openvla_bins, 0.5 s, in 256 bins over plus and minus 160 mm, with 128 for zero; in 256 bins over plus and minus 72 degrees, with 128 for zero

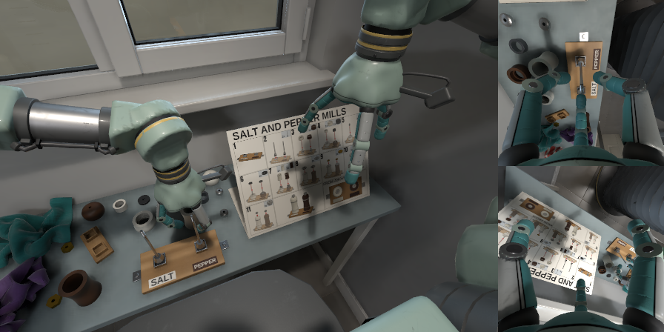R 170 -41 402, 0 72 70, -93 25 -26, 142, tips 0 -82 147, 71 41 147, -71 41 147. L -128 119 502, 3 72 70, 76 43 -48, 40, tips 0 30 147, 24 -13 146, -24 -13 146. Base. Head -21 44. Camera 584, 0 -71 -70

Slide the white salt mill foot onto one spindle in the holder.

128 128 128 128 128 128 255 128 128 128 128 128 128 128 128 128 77 110 138 138 119 138 137 128 132 128 133 125 128 123 125 128 128 128 128 128 128
